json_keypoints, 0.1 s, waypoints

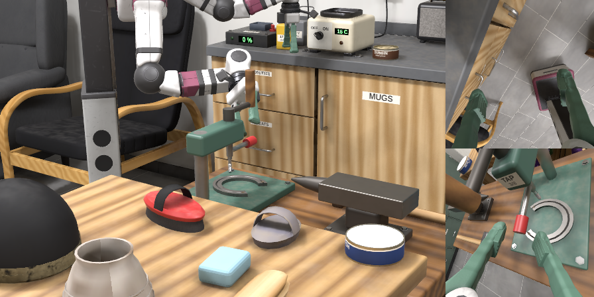R 267 -540 879, -4 -82 -57, -51 51 -69, 40. L 561 215 928, 0 0 -100, 0 -100 0, 100. Camera -46 -2283 1395, 13 94 -31, 99 -15 -3
{"right": {"points": [272.2, -441.9, 947.0, 282.9, -555.7, 899.6, 252.0, -525.1, 857.7]}, "left": {"points": [561.1, 214.6, 1047.5, 561.2, 154.6, 927.5, 561.1, 274.6, 927.5]}}

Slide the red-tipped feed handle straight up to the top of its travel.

{"right": {"points": [274.2, -427.8, 956.4, 286.9, -543.7, 911.5, 251.1, -508.2, 863.6]}, "left": {"points": [561.2, 213.7, 1047.7, 561.1, 153.8, 927.7, 561.2, 273.8, 927.7]}}
